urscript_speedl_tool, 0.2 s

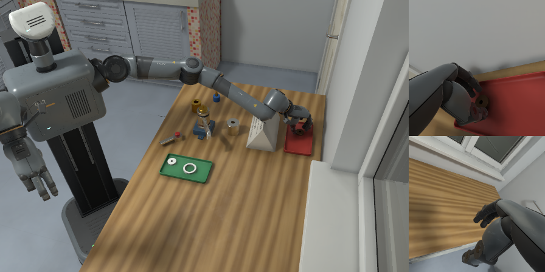R -443 721 583, 0 100 0, 54 0 -84, 64, tips 17 6 124, 27 86 125, 6 86 125, -13 40 67. L 366 1047 1105, 11 99 3, -94 12 -31, 33, tips 16 -21 124, 26 -71 124, 6 -70 125, -14 -43 56. Base. Camera 1077, -3 70 72, 100 4 0

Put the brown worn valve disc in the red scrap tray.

speedl(in_tool([0.000, 0.000, 0.000, 0.00, 0.00, 0.00]), a=5) # right
rq_move(85) # right
set_thumb([0.000, 0.000, 0.000]) # right
set_index([0.000, 0.000, 0.000]) # right
set_middle([0.000, 0.000, 0.000]) # right
set_ring([0.000, 0.000, 0.000]) # right
speedl(in_tool([0.007, 0.000, -0.137, -0.01, 0.02, 0.22]), a=5) # left
rq_move(121) # left
set_thumb([0.000, 0.049, 0.000]) # left
set_index([0.006, -0.054, 0.000]) # left
set_middle([0.000, -0.054, 0.000]) # left
set_ring([0.000, 0.005, 0.025]) # left
set_base([0.000, 0.000, 0.00])
